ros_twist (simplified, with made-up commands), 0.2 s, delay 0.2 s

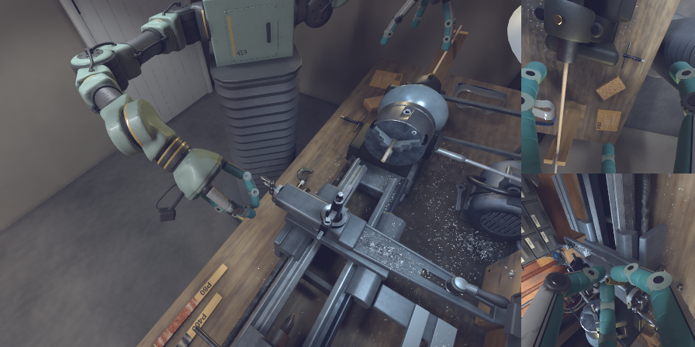R 712 -91 1099, 41 67 -62, -85 3 -52, 9, tips 0 -12 147, 11 6 145, -12 6 145. L 326 409 1190, 0 0 -100, 0 -100 0, 142, tips 0 82 147, 71 -41 147, -71 -41 147. Camera 960 -76 1508, -63 4 -78, 15 99 -7

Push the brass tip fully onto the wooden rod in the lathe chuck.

right_twist: {linear: {x: -0.061, y: 0.164, z: 0.076}, angular: {x: 0.20, y: 0.61, z: -0.31}}
right_gripper: {position: 0.006}
right_thumb: {thumb_x: 0.000, thumb_y: 0.000, thumb_z: 0.000}
right_index: {index_x: 0.000, index_y: 0.000, index_z: 0.000}
right_middle: {middle_x: 0.000, middle_y: 0.000, middle_z: 0.000}
left_twist: {linear: {x: 0.000, y: 0.000, z: 0.000}, angular: {x: 0.00, y: 0.00, z: 0.00}}
left_gripper: {position: 0.142}
left_thumb: {thumb_x: 0.000, thumb_y: 0.000, thumb_z: 0.000}
left_index: {index_x: 0.000, index_y: 0.000, index_z: 0.000}
left_middle: {middle_x: 0.000, middle_y: 0.000, middle_z: 0.000}
